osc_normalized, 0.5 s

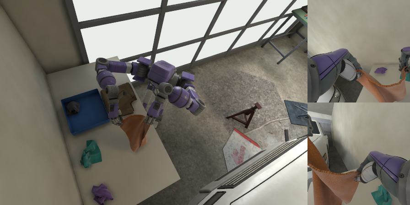R 581 -152 381, 24 57 -79, 96 0 29, 0, tips 14 36 126, 19 49 125, 2 50 127, -13 47 122. L 553 4 502, 38 -10 -92, -92 4 -39, 0, tips 14 -43 122, 20 -56 125, 4 -56 125, -13 -51 122. Base. Camera 955 26 1469, -48 -2 -87, -31 94 15

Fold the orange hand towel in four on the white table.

[0.157, -0.104, 0.336, -0.351, -0.195, 0.191, 1.00, 0.000, 0.000, 0.000, 0.000, 0.000, 0.000, 0.000, 0.000, 0.000, 0.000, 0.000, 0.000, -0.085, 0.092, -0.013, -0.007, -0.028, 0.175, 1.00, 0.000, 0.000, 0.000, 0.000, 0.000, 0.000, 0.000, 0.000, 0.000, 0.000, 0.000, 0.000, 0.000, 0.000, 0.000]
